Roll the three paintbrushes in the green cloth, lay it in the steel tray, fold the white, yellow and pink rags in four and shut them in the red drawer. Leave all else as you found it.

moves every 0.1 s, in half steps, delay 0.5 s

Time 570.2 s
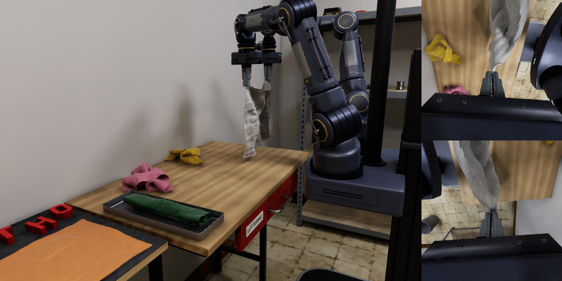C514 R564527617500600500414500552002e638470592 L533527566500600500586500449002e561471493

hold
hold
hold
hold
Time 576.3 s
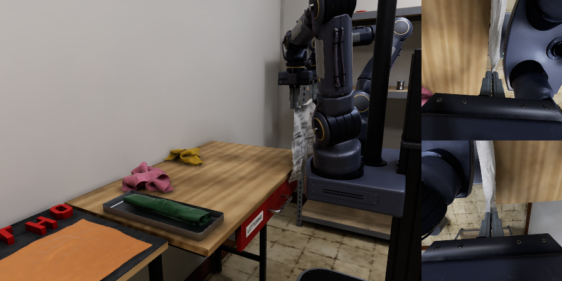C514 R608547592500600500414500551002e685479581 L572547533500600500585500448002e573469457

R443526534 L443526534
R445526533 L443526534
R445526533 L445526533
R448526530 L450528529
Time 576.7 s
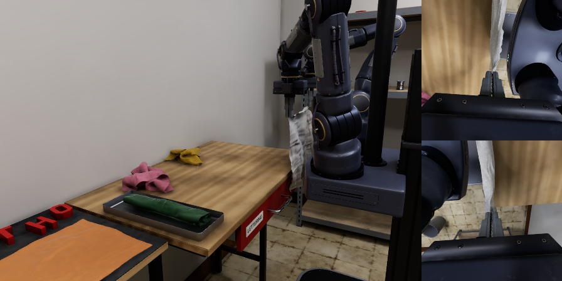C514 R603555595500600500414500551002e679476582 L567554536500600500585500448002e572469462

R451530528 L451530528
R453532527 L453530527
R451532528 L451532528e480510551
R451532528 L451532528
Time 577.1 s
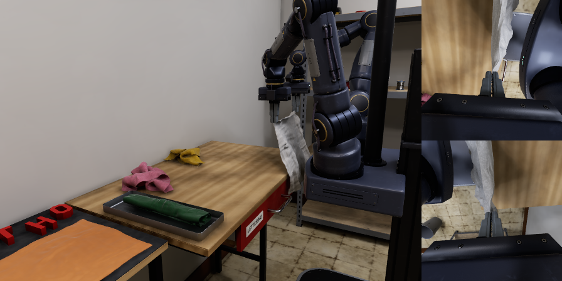C514 R591561602500600500414501551002e663471586 L555560543500600500585500448002e567468472

R451530528 L452532530
R454528528 L453528527
R456526527 L456524527
R456522524 L457522526
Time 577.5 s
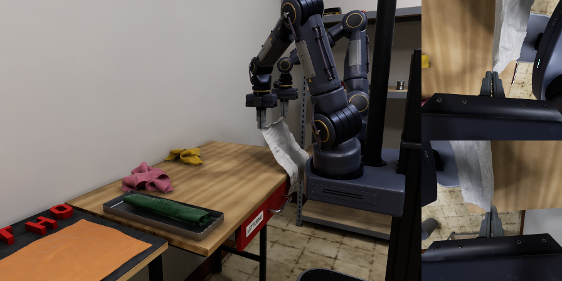C514 R580567609500600500414500551002e647470590 L544567550500600500585500448002e562470483

R456520524 L456520524
R458518523 L458518523
R459516522 L460516524
R460514524 L460514524
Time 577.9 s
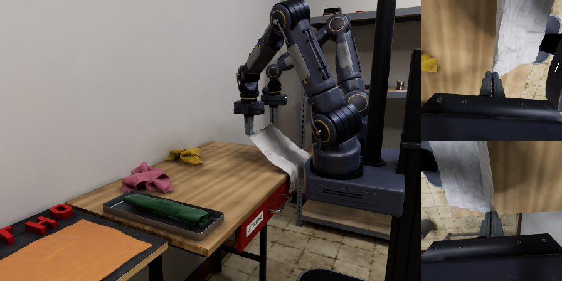C514 R569574616500600500414500551002e633472595 L533574556500600500585500448002e557473493

R464512521e459518508 L462512523
R478506511 L477508512
R492500503
hold
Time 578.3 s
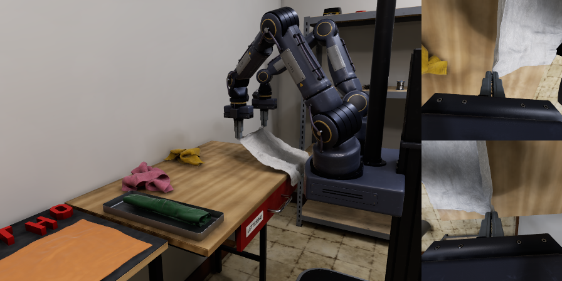C514 R559580622500600500414500551002e620477599 L523579563500600500585500448002e550479502

hold
L502498499
hold
L503498500
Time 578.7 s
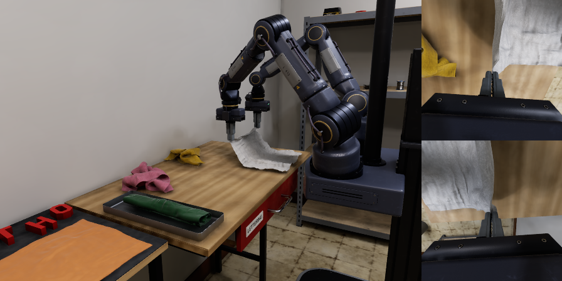C514 R553582625500600500414500551002e614479600 L517581566500600500585500448002e547482506

hold
hold
hold
R487500509 L481502514
R476504518 L463504527
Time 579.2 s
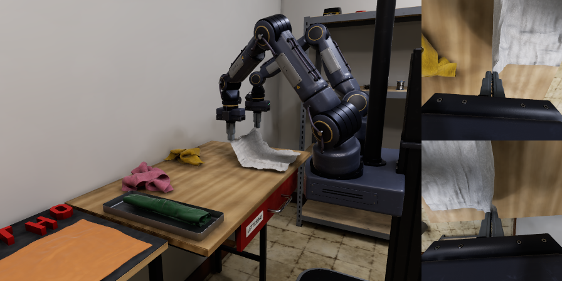C514 R553581625500600500414500551002e614479600 L517581566500600500585500448002e547482506

R477504516 L463506524
R490500507 L481500514501500502500
R506494498502500503500 L504492499502500503500
R520490490504500505500 L522488486505500506500
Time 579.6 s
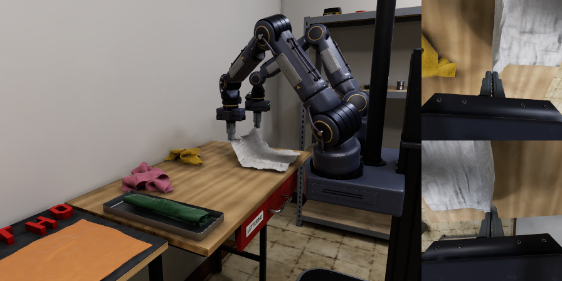C514 R553581625500600500414500551002e614479600 L517581567500600500585500448002e547482506

R535482480505500506500 L540484476505500506500
R546480472505500506500 L552482470505500506500
R551482468505500506500 L557484463503500508500
R550488471503500508500 L557488463503500508500
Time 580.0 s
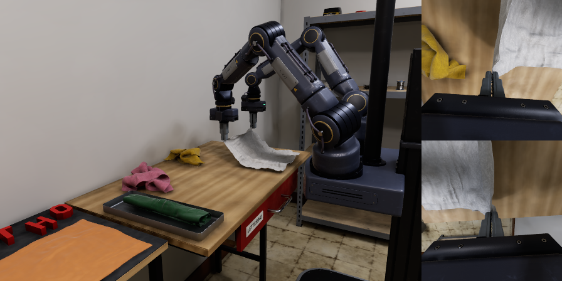C514 R549582628499600500414499551002e611481602 L511582571499600500586501448002e544485510

R549498472504500509500 L555498467505500506500
R546508472504500509500 L550508471506500508500
R546518472506500508500 L548520470505500511500
R547526473507500510500 L548526470505500511500
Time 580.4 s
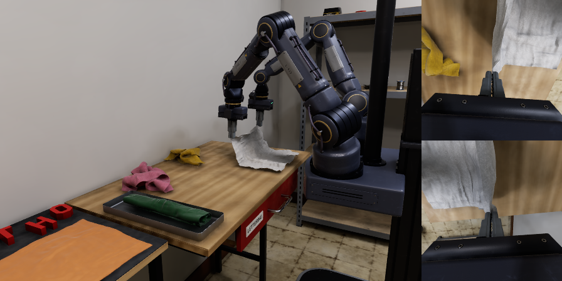C514 R557579624495600503414494551002e619477599 L519579566495600504585507448002e549480504

R546530472507500510500 L546530472507500510500
R543532474505500511500 L544530473507500510500
R541532475507500510500 L543532474505502511500
R539530479507500510500 L540530476504502509500
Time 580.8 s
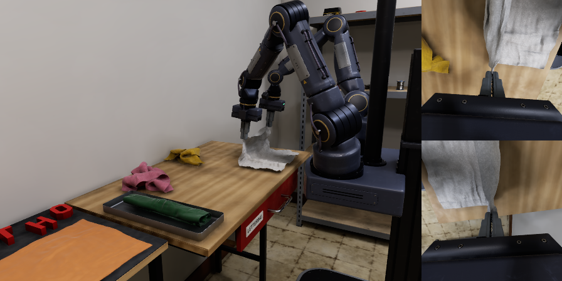C514 R567580618488599507415487551002e631472595 L531579559488599507585514449002e557474497

R535530480507500510500 L536532479506500508500
R533530481506500508500 L535532480506500508500e556496536
R529528482505500506500 L529528482504500509500e561500540
R524526485503500508500e459494471 L524522485503500508500
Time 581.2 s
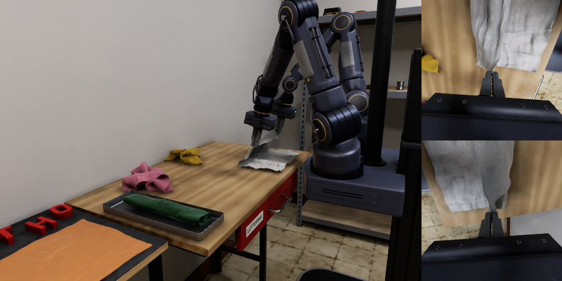C514 R578587612480597512417476550002e639470593 L542587553479597513583524449002e565471496

R518522487502500506500 L518520487504500505500
R513512491502500503500 L512514489
L506504495501500502500
hold
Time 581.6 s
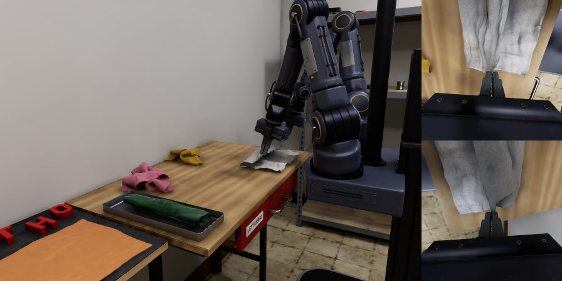C514 R584593608474595516418470549002e638470591 L548593549474595516581530450002e573470501

hold
hold
hold
R503500498 L502500496
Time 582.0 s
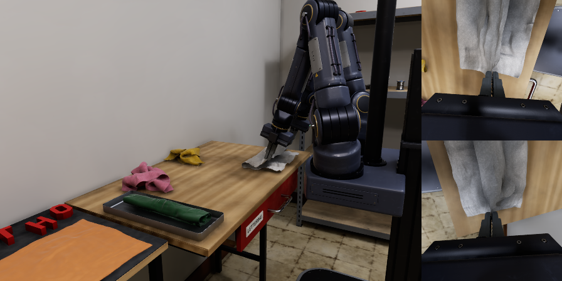C514 R587597606471594517419466548002e628469583 L552597547471594518580534451002e583471507

R511510492498500497500 L513510491498500497500
R521520485497500492500 L523522484495500494500
R525522484496500491500 L525524484496500491500
R524522485493500490500 L525522484495500489500
R522520486494500492500 L522520486494500492500
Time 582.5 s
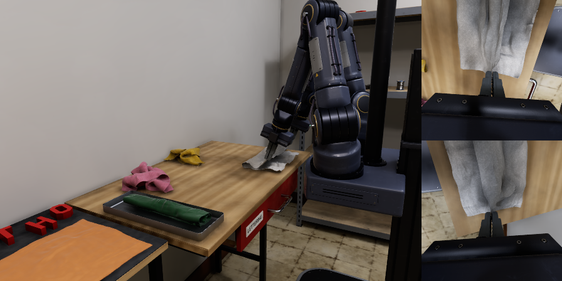C514 R587597606471594517419466549002e628469583 L552597547471594518580534451002e583471508

R519518489495500494500 L521520488495500494500
R516516488498500494500 L518516487498500494500
R515514489498500494500 L515514489498500494500
R507508493
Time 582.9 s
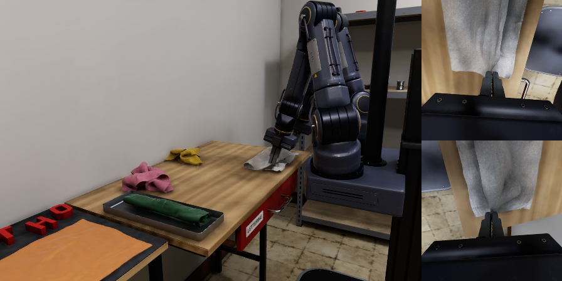C514 R592602603477596514417473550002e623470584 L557602544477596514582527450002e581472511

R503502498 L503502498499500498500
hold
hold
R503502498 L502502499
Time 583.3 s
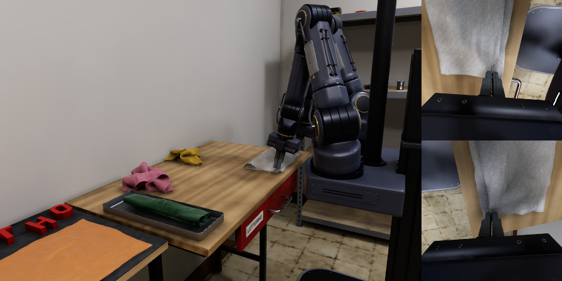C514 R595606602481598512416478550002e618471584 L560605542481597512583522449002e580473513

R503504498500500500518 L500504497500500500518
L500502497
hold
hold
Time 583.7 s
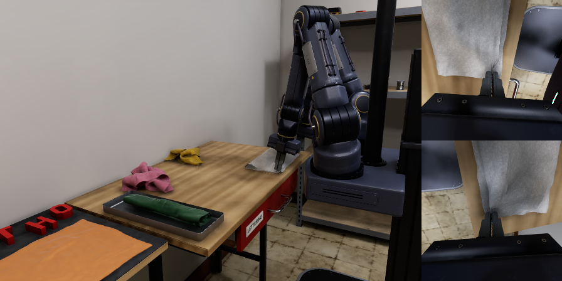C514 R596606601482598511416479550002e615472583 L561606542482598511584521449002e579474514

hold
L502500499
hold
hold
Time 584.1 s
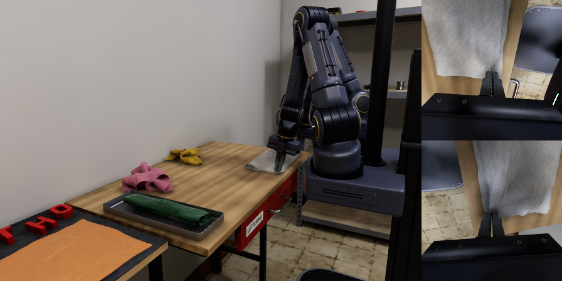C514 R596607601482598511416479550011e613473582 L561607542482598511584521449009e579474515

hold
R504486495498500497500 L505482496499500498500
R505468494496500495500 L510466493498500497503
R507460500498500497500 L510464493496500495500
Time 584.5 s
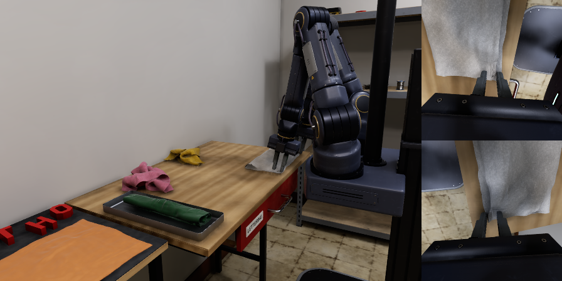C514 R596607601482598511416479550020e613473582 L561607542482598511584521449020e579474515

R508468497496500495500 L506470495495500494500
R499476491495510494500 L499478498495510494500
R495482489496522495500 L496484501496522495500
R488484484495526496500 L491486501495528496500
R485486479495528496500 L488488504495528496500
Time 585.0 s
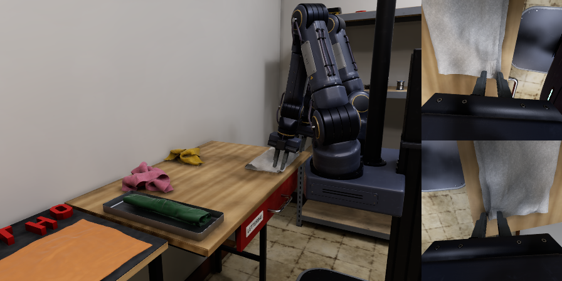C514 R597604601484598509416482551020e628471592 L562603541484598510584519449020e576472509

R480486472495528496500 L485490506495528496500
R477488468495528496500 L483490507495528496500
R473488463495528496500 L480490510498528497500
R471490460495528496500 L477492509498528497500
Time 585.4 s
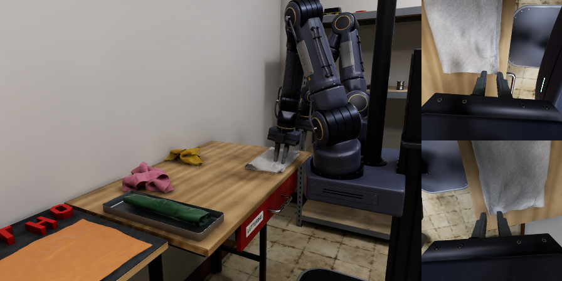C514 R597598600489599508420486558020e639471593 L562598541488599508580514442020e568471500

R471492457496528498500 L475492510495528496500
R470492455496528498500 L474494512495528496500
R470492455495528496500 L475494510496528498500
R470494455495528496500 L478496511496528498500
